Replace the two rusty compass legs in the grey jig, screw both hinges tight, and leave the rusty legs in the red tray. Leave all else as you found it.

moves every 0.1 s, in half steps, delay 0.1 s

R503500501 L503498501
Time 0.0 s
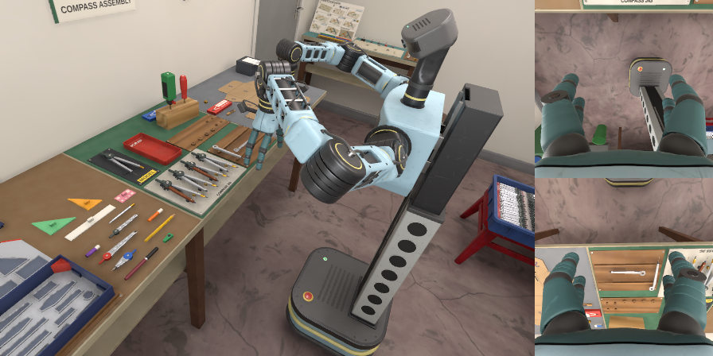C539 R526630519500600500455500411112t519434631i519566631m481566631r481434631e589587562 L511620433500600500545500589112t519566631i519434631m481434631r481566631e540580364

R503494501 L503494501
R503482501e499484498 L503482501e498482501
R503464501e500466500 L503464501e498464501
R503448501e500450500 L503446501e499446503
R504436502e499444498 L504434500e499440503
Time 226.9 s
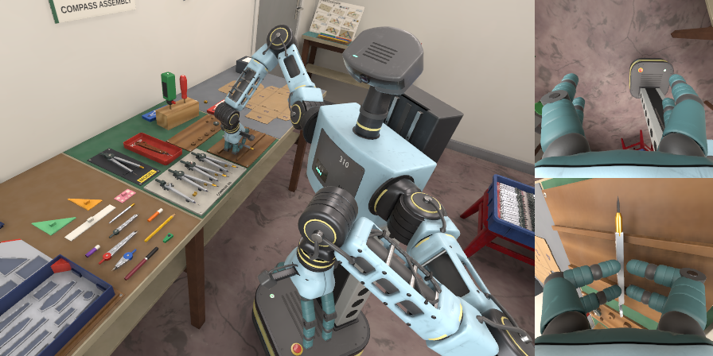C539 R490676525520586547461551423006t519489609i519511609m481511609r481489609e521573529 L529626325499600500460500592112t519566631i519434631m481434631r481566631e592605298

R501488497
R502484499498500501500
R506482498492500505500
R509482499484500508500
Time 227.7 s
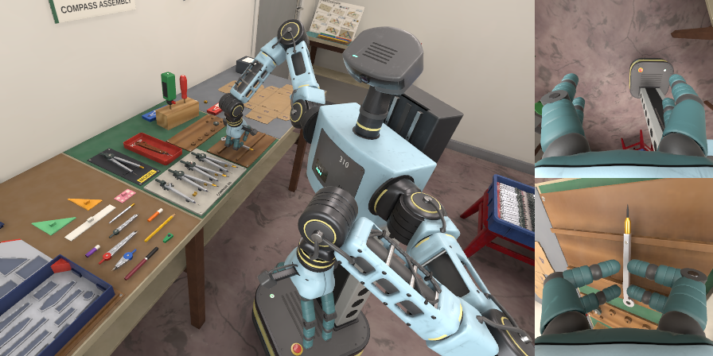C539 R491671524514594533458535416007t519489609i519511609m481511609r481488609e535566528 L529626325499600500460500592112t519566631i519434631m481434631r481566631e592605298

R518490498460502519500
R516494499461502518500
R513496499468502516500
R512498500474500512500
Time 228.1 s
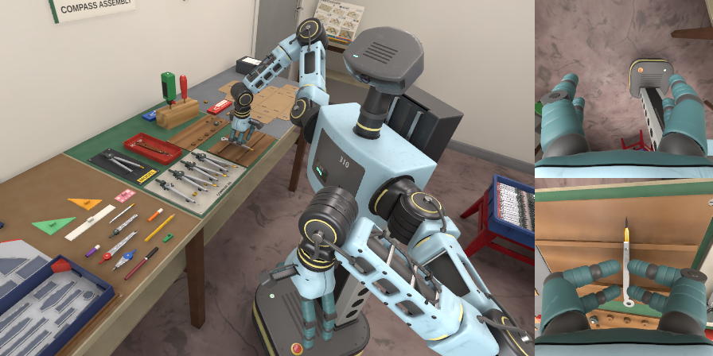C539 R494670523504599510455510412007t519489609i519511609m481511609r481488609e550566529 L529626325499600500460500592112t519566631i519434631m481434631r481566631e592605298

R509498499484500508500
hold
R503500501
hold
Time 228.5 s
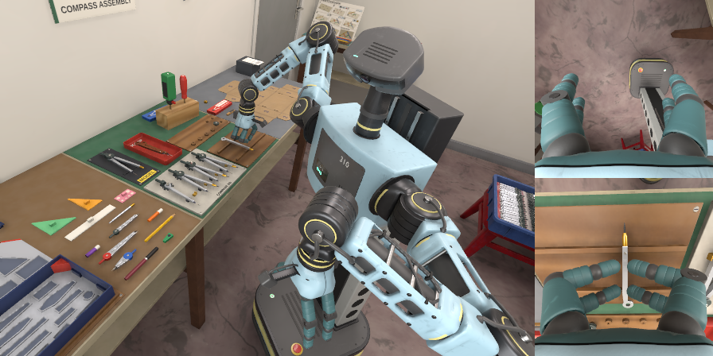C539 R495670523499600500454500411007t519489609i519511609m481511609r481488609e554567529 L529626325499600500460500592112t519566631i519434631m481434631r481566631e592605298

hold
hold
R499508498t500497500i500503500m500503500r500497500
R499516498
R499524498499500498500
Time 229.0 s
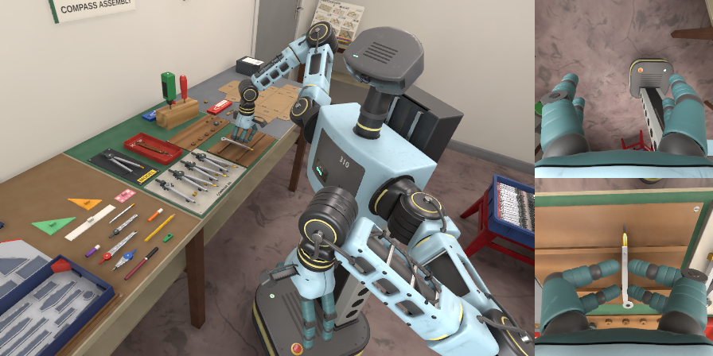C539 R495671522499600500454500411011t519487609i519513609m481513609r481487609e553567530 L529626325499600500460500592112t519566631i519434631m481434631r481566631e592605298

R500524500
R500524500
R501520502
R503518501
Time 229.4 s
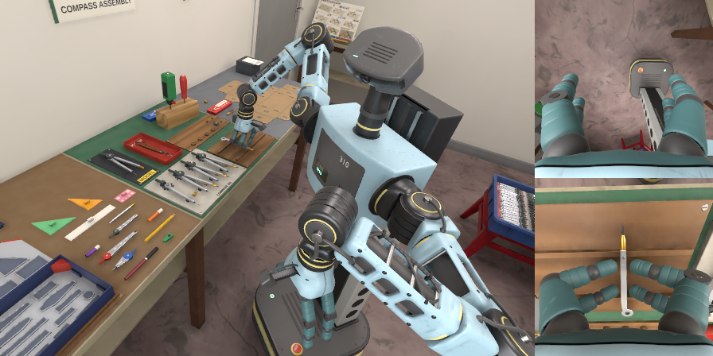C539 R494675522500600500454500411013t519486609i519514609m481514609r481486609e550569531 L529626325499600500460500592112t519566631i519434631m481434631r481566631e592605298

R502514499
R502508499
hold
hold
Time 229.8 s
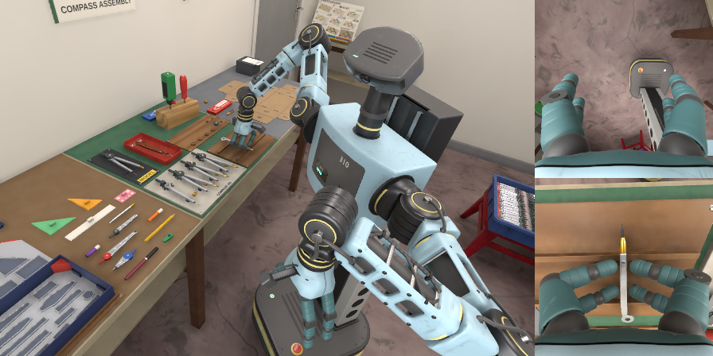C539 R494677522500600500454500411013t519486609i519514609m481514609r481485609e549569532 L529626325499600500460500592112t519566631i519434631m481434631r481566631e592605298

hold
Rt500505500i500495500m500495500r500505500
hold
Rt500505500i500495500m500495500r500505500
Rt500505500i500495500m500495500r500505500
Rt500505500i500495500m500500499r500500499
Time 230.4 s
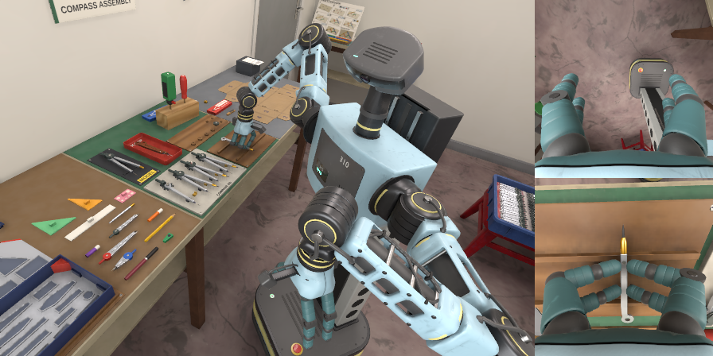C539 R494677522500600500454500411003t519491609i519510609m481510609r481490610e549569531 L529626325499600500460500592112t519566631i519434631m481434631r481566631e592605298

Rt500501499i500499499m500498498r500502498
Rt500501498i500497497m500496497r500504497
Rr500504497
Rt500502499i500496498m500496499r500504498
Rt500502499m500496498r500504498
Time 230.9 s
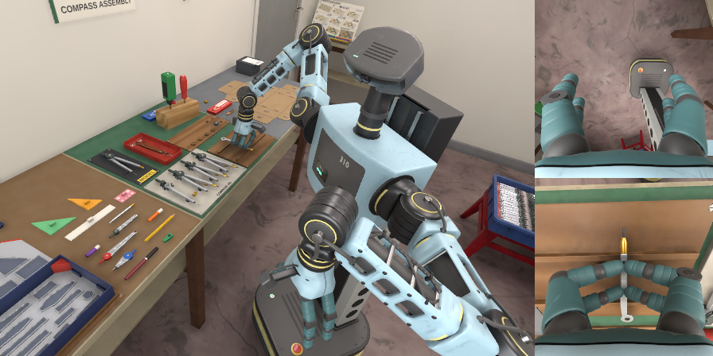C539 R494677522500600500454500411000t519493608i519507608m481508608r481492608e549569531 L529626325499600500460500592112t519566631i519434631m481434631r481566631e592605298

Ri500496498r500505498
Rt500503498i500496497m500495497r500505497
Ri500495497r500506497
hold
R501500502
Rm500494496r500506496
R501498502i500495496
R503496501
R503492501
R503486501
R502478499
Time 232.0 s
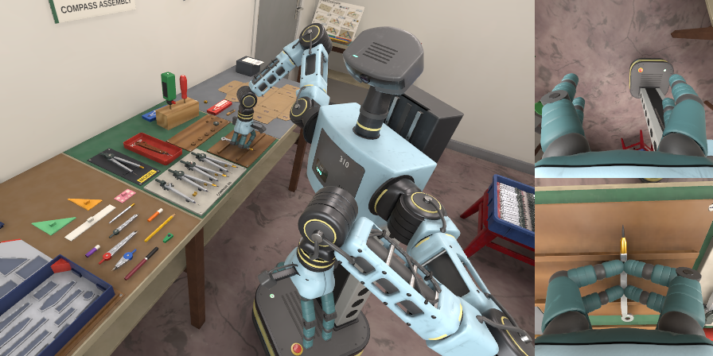C539 R494676522500600500454500411000t519493608i519507608m481508608r481492608e550569531 L529626325499600500460500592112t519566631i519434631m481434631r481566631e592605298

R502474499
R502472499
R501474502
R501480502
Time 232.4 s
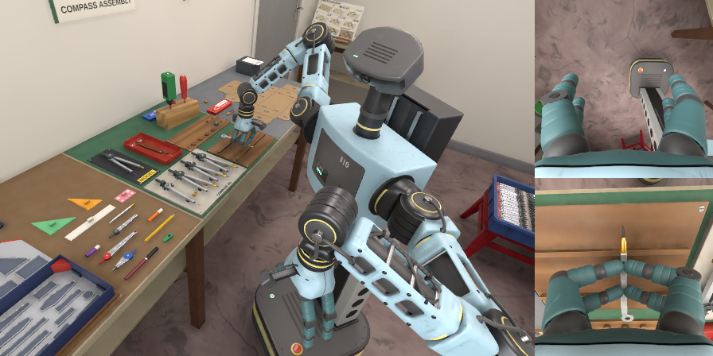C539 R494672522500600500454500411000t519493608i519507608m481508608r481492608e553568530 L529626325499600500460500592112t519566631i519434631m481434631r481566631e592605298

hold
R503494501501500502500
R503498501
hold
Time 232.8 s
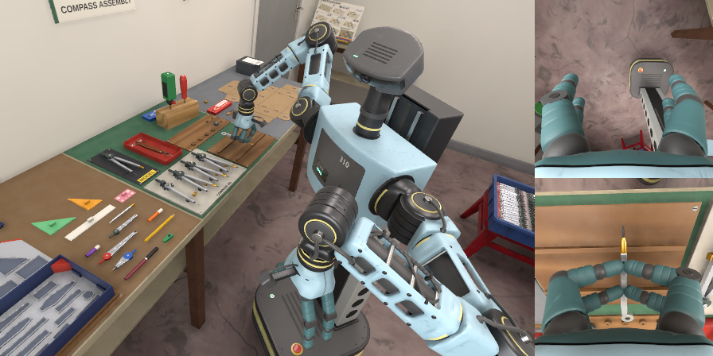C539 R494670522500600500454500411000t519493608i519507608m481508608r481492608e554567529 L529626325499600500460500592112t519566631i519434631m481434631r481566631e592605298

hold
R496500491500498500500
R489498476
R476496451i500496497m500495497r500505497
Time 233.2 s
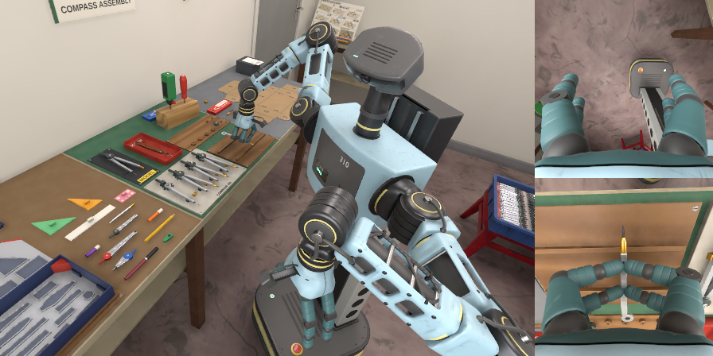C539 R494670522500600500454500411000t519493608i519507608m481508608r481492608e553567530 L529626325499600500460500592112t519566631i519434631m481434631r481566631e592605298

R465494427500496500500
R451496398500494500500
R440496377500494500500
R432498361498494501500
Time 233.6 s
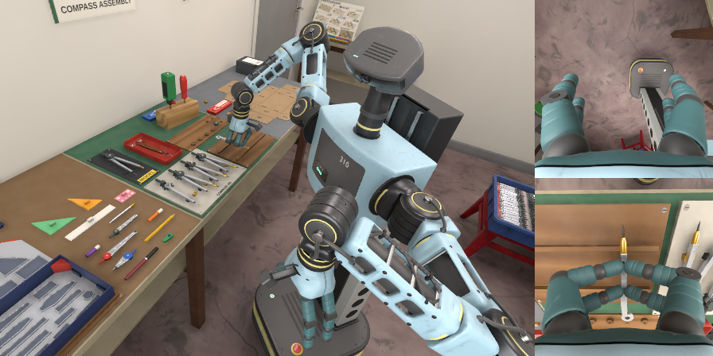C539 R488670509500600501457501410000t519493608i519507608m481508608r481492609e542569532 L529626325499600500460500592112t519566631i519434631m481434631r481566631e592605298

R429500356498494501500e373570517
R429500353497492502500
R430500355497492502500
R443498382
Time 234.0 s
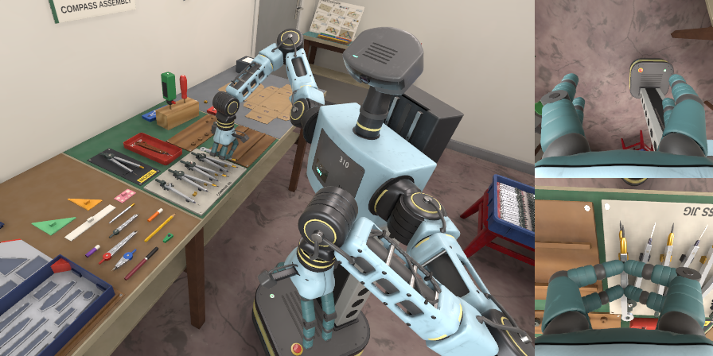C539 R476670485501600501461502408000t519493608i519507608m481508609r481492609e520585535 L529626325499600500460500592112t519566631i519434631m481434631r481566631e592605298

R456498414497498502500e425732501
R469500444e456740480
R475500450
R476500451
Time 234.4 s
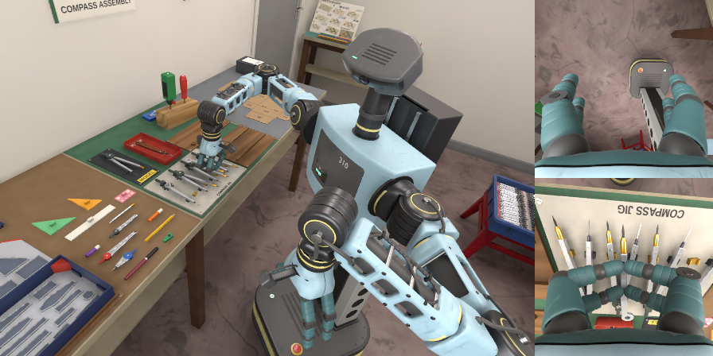C539 R468669470500600500463500407000t519493608i519507608m481508609r481492609e510621533 L529626325499600500460500592112t519566631i519434631m481434631r481566631e592605298

R473500439501498502500e448588434
R463500417501496502500e432558420
R457500407501494502500e425534413
R458502413e433516422
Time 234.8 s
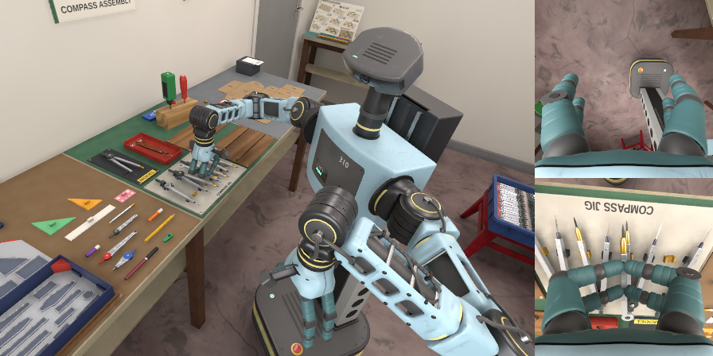C539 R463670459500600500463500407000t519493608i519507608m481508609r481492609e500634520 L529626325499600500460500592112t519566631i519434631m481434631r481566631e592605298

R471506436501496502500e453502445
R483506463e473494472
R495506484498498501500e489492490
Re497494499
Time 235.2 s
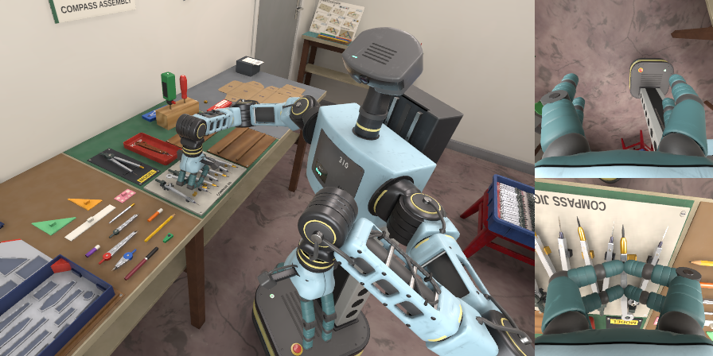C539 R458671449500600501465501406000t519493608i519507608m481508609r481492609e493634513 L529626325499600500460500592112t519566631i519434631m481434631r481566631e592605298

Rt500502499i500497498
R501500502
hold
hold
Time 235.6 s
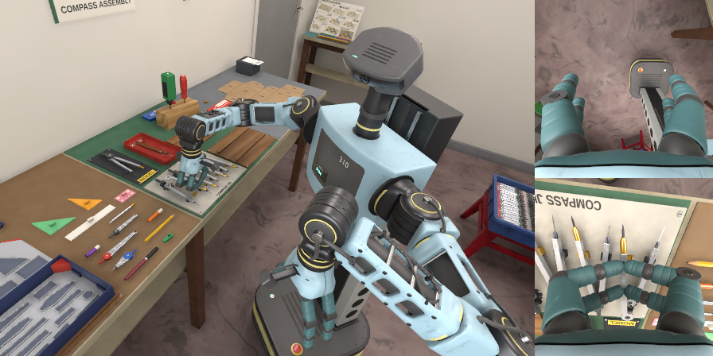C539 R457671448500600500465500406000t519493609i519507608m481508609r481492609e493633514 L529626325499600500460500592112t519566631i519434631m481434631r481566631e592605298

R500504496
R500510493
R499516491500498500500
R498518494
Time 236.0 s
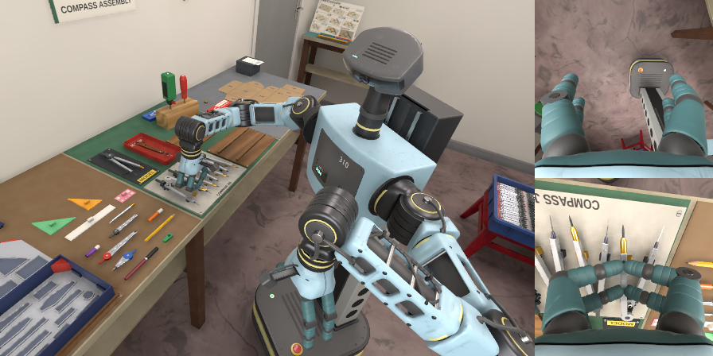C539 R457672448500600500465500406000t519493609i519507608m481508609r481492609e493634513 L529626325499600500460500592112t519566631i519434631m481434631r481566631e592605298

R500516496
R500512500
R503508501
hold
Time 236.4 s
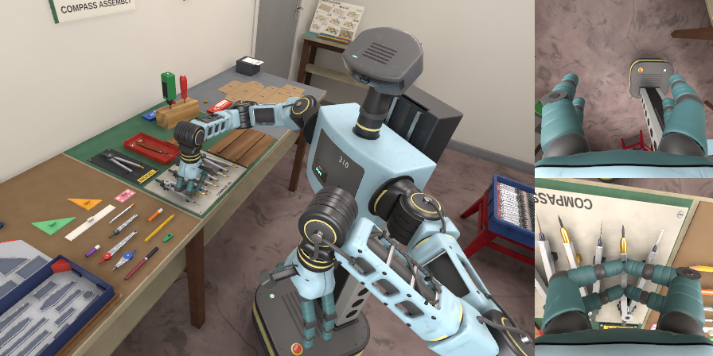C539 R457675447500600500466500406000t519493609i519507608m481508609r481492609e493635512 L529626325499600500460500592112t519566631i519434631m481434631r481566631e592605298

hold
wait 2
R501500502
R501504502
R501506502
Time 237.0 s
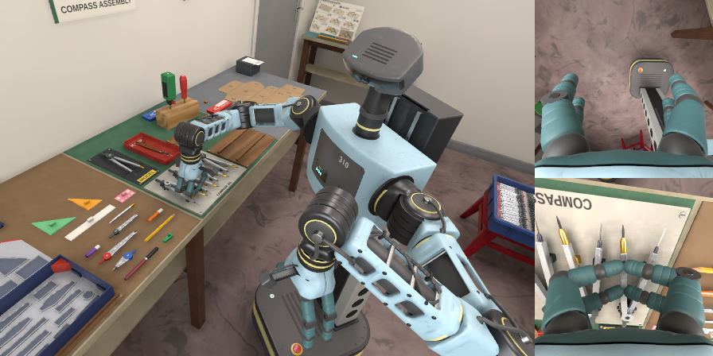C539 R457676447500600500466500406000t519493609i519507608m481508609r481492609e494635512 L529626325499600500460500592112t519566631i519434631m481434631r481566631e592605298

R503508501
R503508501
R503508501
R501506502
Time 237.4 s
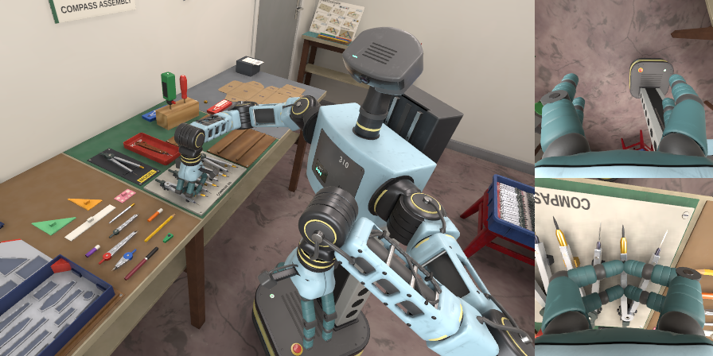C539 R457677447500600500466500406000t519493609i519507608m481508609r481492609e494635513 L529626325499600500460500592112t519566631i519434631m481434631r481566631e592605298

R501504502
hold
hold
hold
hold
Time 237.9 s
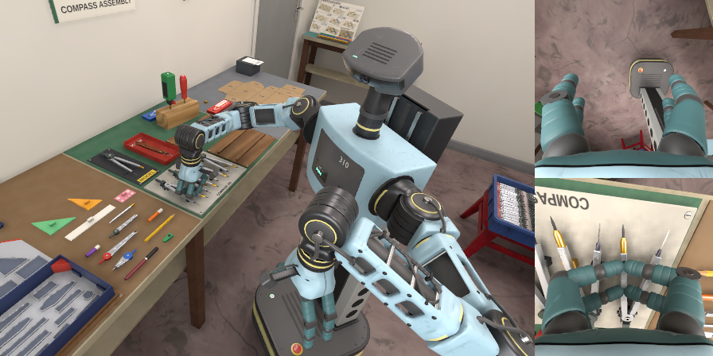C539 R457678447500600500466500406000t519493609i519507608m481508609r481492609e494636513 L529626325499600500460500592112t519566631i519434631m481434631r481566631e592605298

Rt500501499i500499499m500497498r500502498
Rt500499500i500499500m500499500r500500501
Rt500498500i500502500m500502500r500498500
Rt500495500i500505500m500505500r500495500
Rt500494500i500507500m500507500r500493500
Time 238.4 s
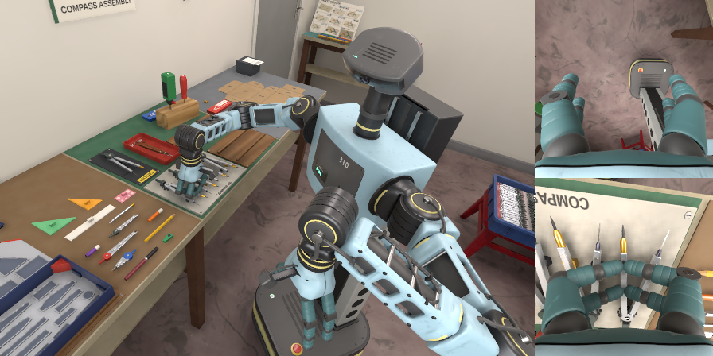C539 R457678447500600500466500406002t519491609i519509608m481509609r481490609e494636513 L529626325499600500460500592112t519566631i519434631m481434631r481566631e592605298

Rr500495500
hold
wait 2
R501494502
R502484503
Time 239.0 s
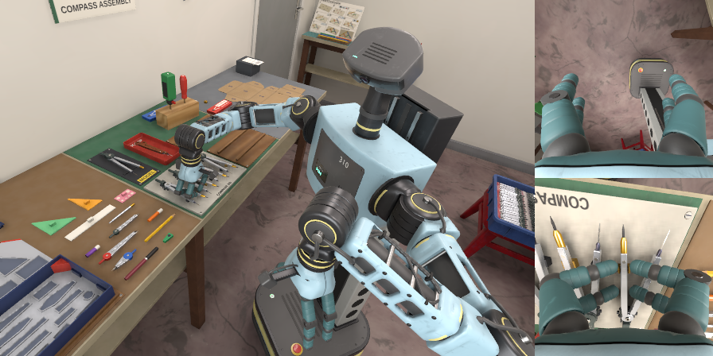C539 R457678447500600500466500406012t519486609i519514609m481515609r481486609e494636513 L529626325499600500460500592112t519566631i519434631m481434631r481566631e592605298

R501474509
R503466527
R502464551500502500500
R502466584500504500500
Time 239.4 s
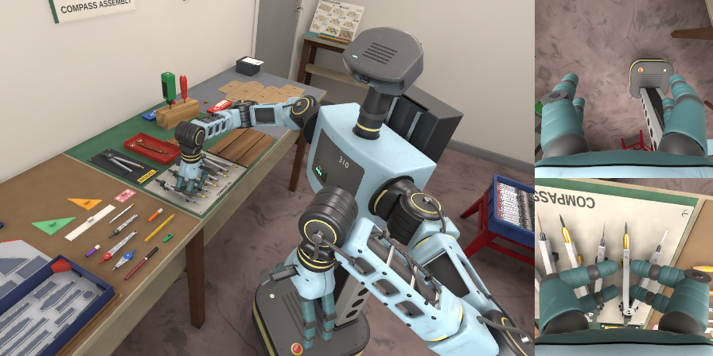C539 R457674449500600500466500406012t519486609i519514609m481515609r481486609e495633516 L529626325499600500460500592112t519566631i519434631m481434631r481566631e592605298

R503476615
R503484641500504500500
R504492654500504500500
R504494662
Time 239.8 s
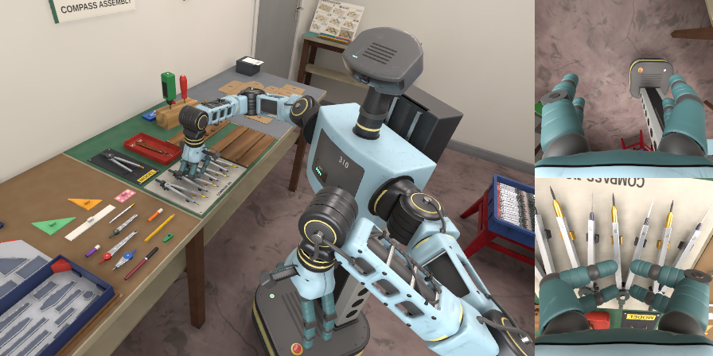C539 R457670468500600500464500407012t519486609i519514609m481515609r481486609e506619531 L529626325499600500460500592112t519566631i519434631m481434631r481566631e592605298

R502496663500504500500e590346551
R502496665e582366528
R502496665500506500500
R503496667
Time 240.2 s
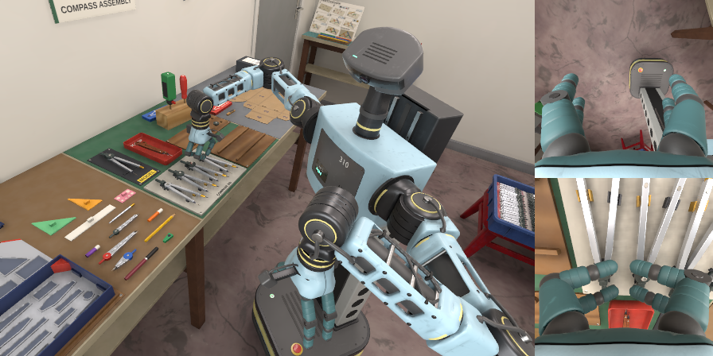C539 R457670495500600499462499407012t519486609i519514609m481515609r481486609e520595538 L529626325499600500460500592112t519566631i519434631m481434631r481566631e592605298

R505496666503506501500
R505498666
R505498666503504501500
R503500664502504499500
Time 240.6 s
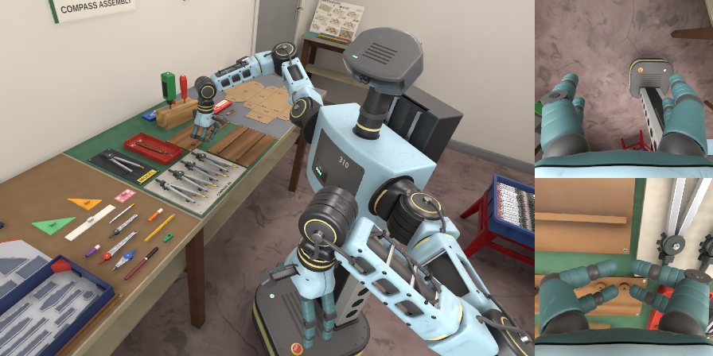C539 R457670523500600499460499409012t519486609i519514609m481515609r481486609e528587538 L529626325499600500460500592112t519566631i519434631m481434631r481566631e592605298

R503498664502504499500
R504502657502504499500
R505504644503504501500
R503510619503504501500
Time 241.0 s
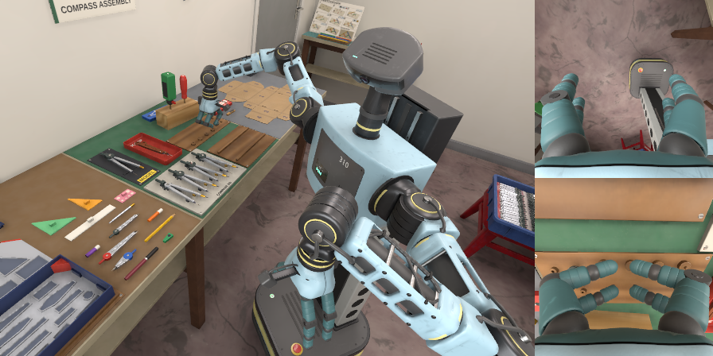C539 R457670551500600499457499410012t519486609i519514609m481515609r481486609e528590539 L529626325499600500460500592112t519566631i519434631m481434631r481566631e592605298

R505518592
R503522560502502499500
R503522531
R502514511
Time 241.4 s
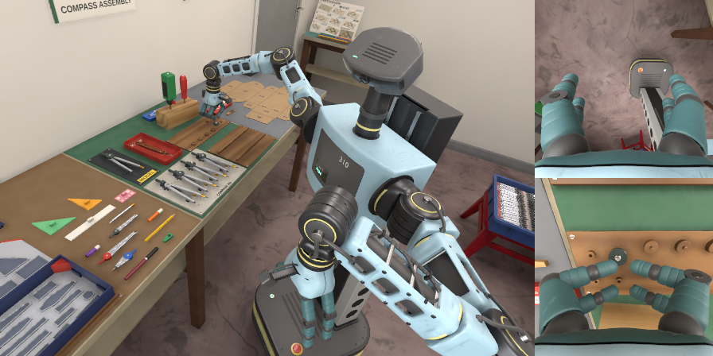C539 R458672566499600499456499410012t519486609i519514609m481515609r481486609e525594539 L529626325499600500460500592112t519566631i519434631m481434631r481566631e592605298

hold
hold
hold
R502500499
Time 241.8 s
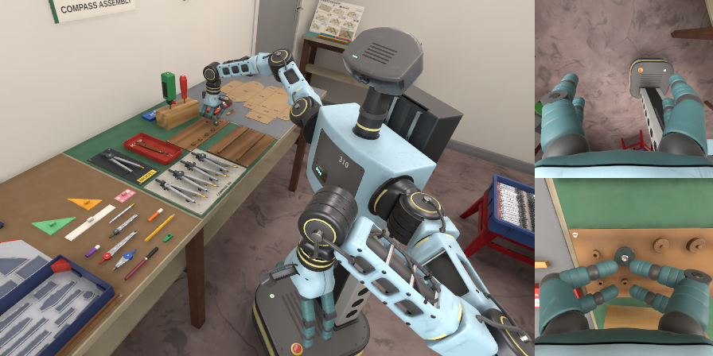C539 R458674567500600500456500410012t519486609i519514609m481515609r481486609e525595539 L529626325499600500460500592112t519566631i519434631m481434631r481566631e592605298

hold
R500500500t500491500i500509500m500509500r500491500
R499500498
R499504498m500507500
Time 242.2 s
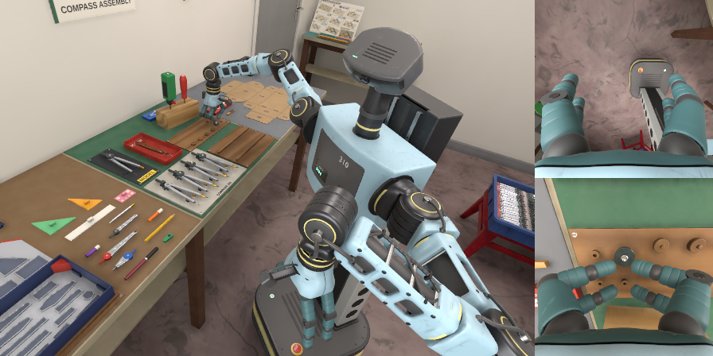C539 R457674567500600500456500410024t519480609i519520609m481520609r481480609e525595539 L529626325499600500460500592112t519566631i519434631m481434631r481566631e592605298

R499508498
R502514499r500499500
R502518499
R502522499
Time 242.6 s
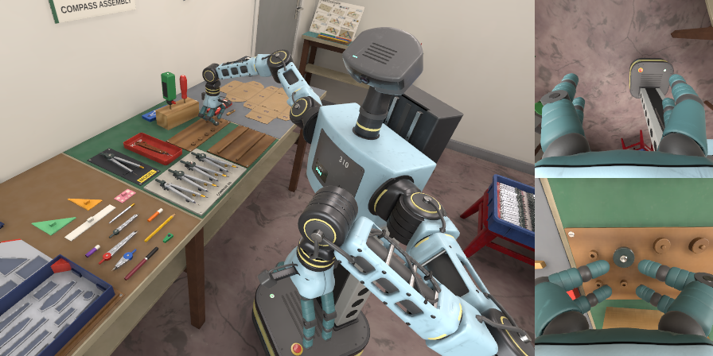C539 R457676567500600500456500410030t519477609i519523609m481523609r481477609e524596539 L529626325499600500460500592112t519566631i519434631m481434631r481566631e592605298

R502522499
R502520499
R502516499
R502510499
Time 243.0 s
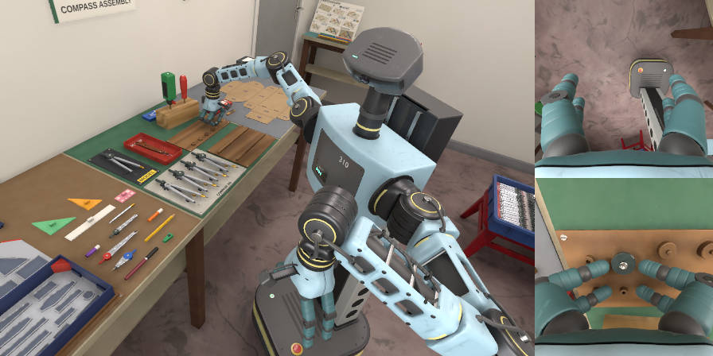C539 R457680567500600500456500410030t519477609i519523609m481523609r481477609e523597539 L529626325499600500460500592112t519566631i519434631m481434631r481566631e592605298

R502506499
hold
hold
Rt500505500i500495500m500495500r500505500
hold
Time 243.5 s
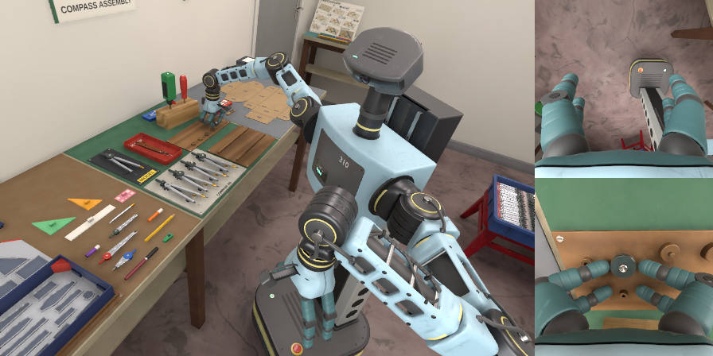C539 R457681567500600500456500410030t519477609i519523609m481523609r481477609e523598539 L529626325499600500460500592112t519566631i519434631m481434631r481566631e592605298

hold
Rt500500501i500500501m500500501r500500501
Rt500501499i500498499m500499499r500501499
Rt500503498i500495497m500496497r500504497
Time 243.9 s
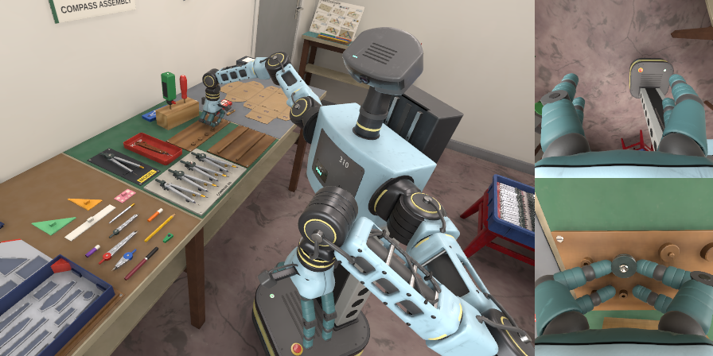C539 R457681567500600500456500410023t519481609i519520609m481519609r481481609e523598539 L529626325499600500460500592112t519566631i519434631m481434631r481566631e592605298

Ri500494496m500494496r500505496
R503498501t500503498
R503496501t500504499i500494498r500504499
R503492501i500494498m500498500
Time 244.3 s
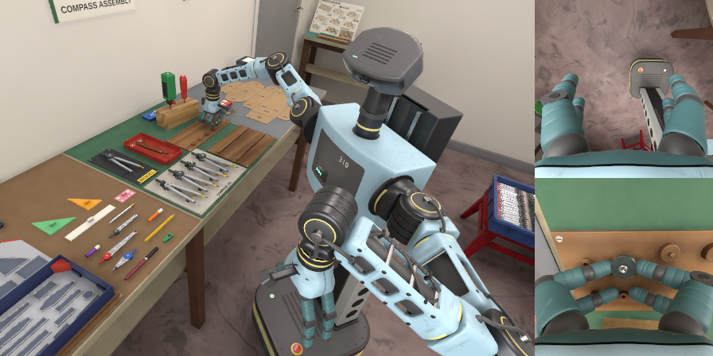C539 R457681567500600500456500410021t519482608i519518608m481513605r481486605e523598539 L529626325499600500460500592112t519566631i519434631m481434631r481566631e592605298

R502486499
R502482499t500505498i500493497
R502478499
R498476501
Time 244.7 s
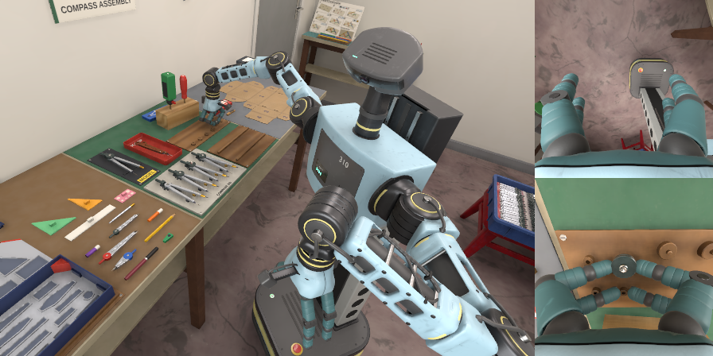C539 R457679567500600500456500410020t519482609i519519609m481512606r481488606e523597539 L529626325499600500460500592112t519566631i519434631m481434631r481566631e592605298

R495476503
R490478506
R487480506
R491488504
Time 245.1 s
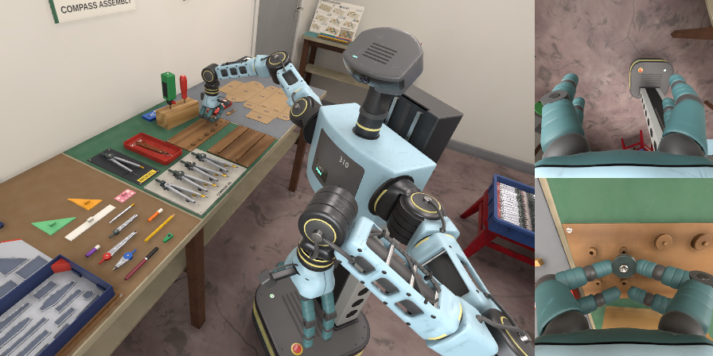C539 R455675568500600500456500410020t519483609i519519609m481512606r481488606e523597539 L529626325499600500460500592112t519566631i519434631m481434631r481566631e592605298

hold
hold
hold
R500494488
R497490473
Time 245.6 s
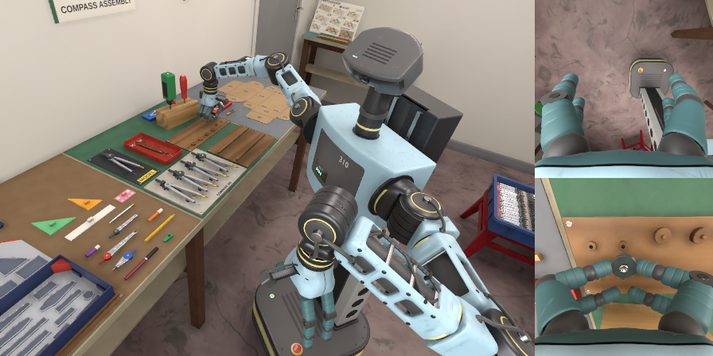C539 R455674568500600500456500410020t519483609i519519609m481512606r481488606e522598539 L529626325499600500460500592112t519566631i519434631m481434631r481566631e592605298

R489482443
R483476414
R474476381
R468478359
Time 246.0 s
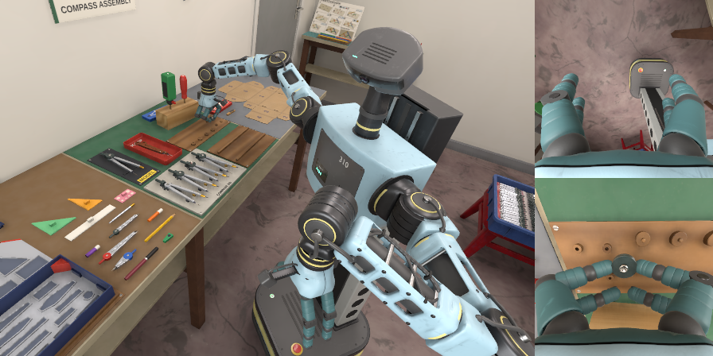C539 R452672558500600500456500410020t519483609i519519609m481512606r481488606e524595539 L529626325499600500460500592112t519566631i519434631m481434631r481566631e592605298

R464484345500500500500
R463490336
R462496334
R462498334
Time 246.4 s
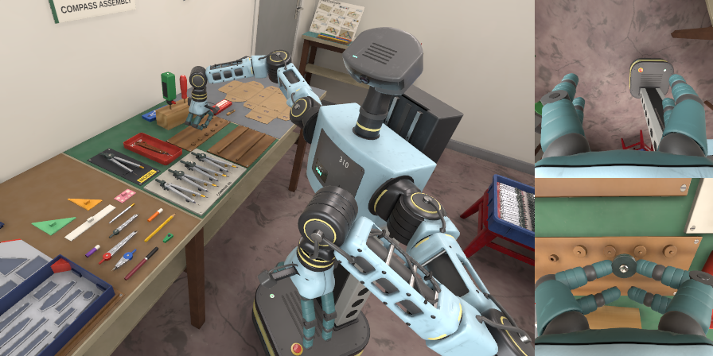C539 R446669533500600501456501410020t519483609i519519609m481512606r481488606e520598538 L529626325499600500460500592112t519566631i519434631m481434631r481566631e592605298

R463498336
R463498336
R463498336
R462500334
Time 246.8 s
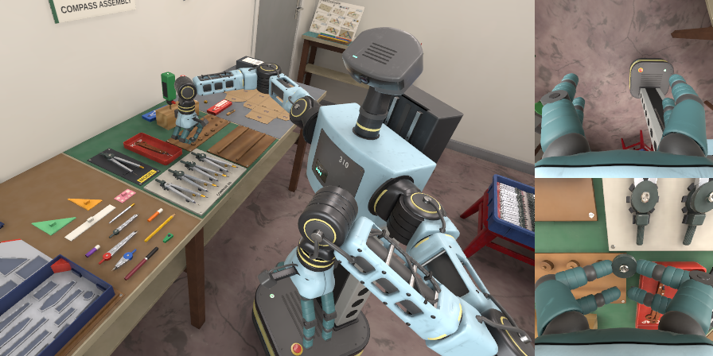C539 R440669505500600501456501410020t519483609i519519609m481512606r481488606e508614533 L529626325499600500460500592112t519566631i519434631m481434631r481566631e592605298

R462500334
R462498337
R465498346
R470500360
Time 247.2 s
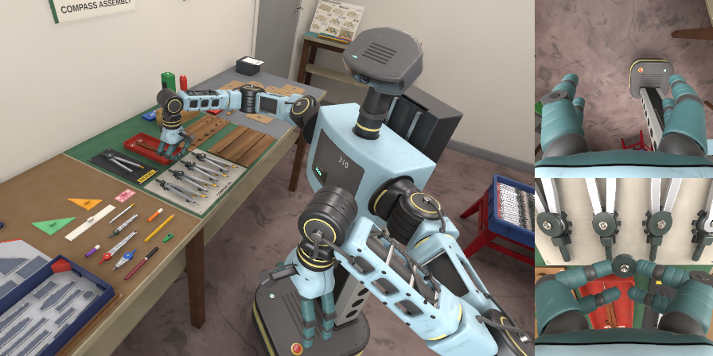C539 R433670477501600500455501410020t519483609i519519609m481512606r481488606e494628517 L529626325499600500460500592112t519566631i519434631m481434631r481566631e592605298

R477508386
R484514415
R491516449
R497514476
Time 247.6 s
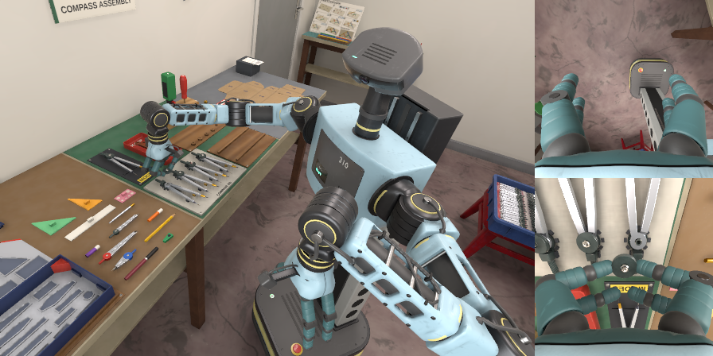C539 R429671459501600501456501410020t519483609i519519609m481512606r481488606e487632504 L529626325499600500460500592112t519566631i519434631m481434631r481566631e592605298

hold
R500504500
hold
hold
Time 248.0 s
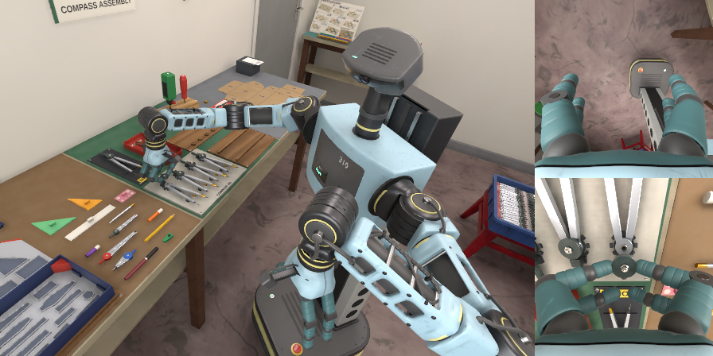C539 R428673457500600500456500410020t519483609i519519609m481512606r481488606e487632504 L529626325499600500460500592112t519566631i519434631m481434631r481566631e592605298

hold
R507502500
R512504497
R516508495
R514510496
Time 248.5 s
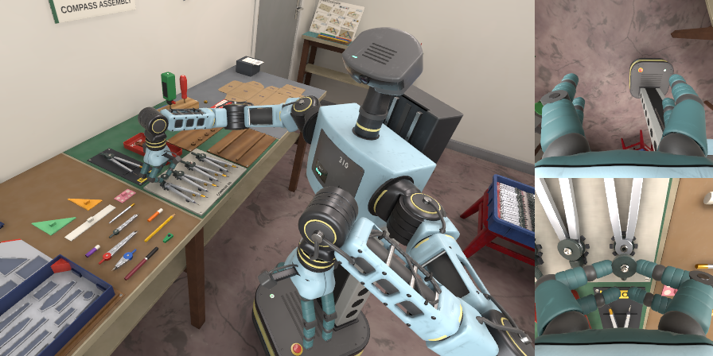C539 R429673456500600500456500410020t519483609i519519609m481512606r481488606e487633504 L529626325499600500460500592112t519566631i519434631m481434631r481566631e592605298

R511514498
R506514498
R504514500
R503512501
